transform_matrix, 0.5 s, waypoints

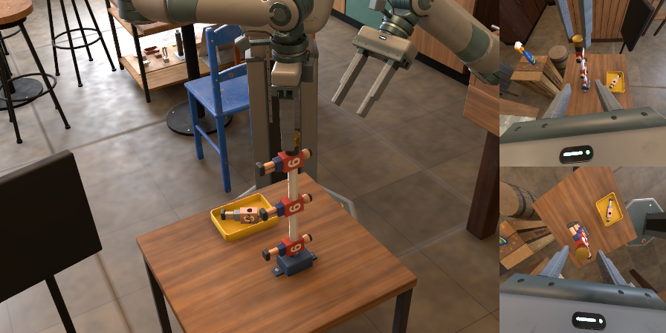R 676 -16 373, 0 -1 -100, -98 21 0, 70. L 570 118 367, 45 -56 -70, -78 -63 0, 60. Base. Camera 1607 -67 978, -81 -3 -59, 1 100 -6
right matrix: -0.208 -0.978 0.002 0.676 -0.978 0.208 -0.006 -0.016 0.006 -0.003 -1.000 0.373; gripper: 0.070
left matrix: 0.441 -0.777 0.450 0.570 -0.542 -0.630 -0.556 0.118 0.716 0.001 -0.699 0.367; gripper: 0.060
base: 0.000 0.000 0.000

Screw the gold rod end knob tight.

right matrix: -0.115 -0.993 0.004 0.657 -0.993 0.115 -0.003 -0.026 0.003 -0.004 -1.000 0.420
left matrix: 0.440 -0.777 0.450 0.570 -0.543 -0.630 -0.556 0.118 0.715 0.000 -0.699 0.367
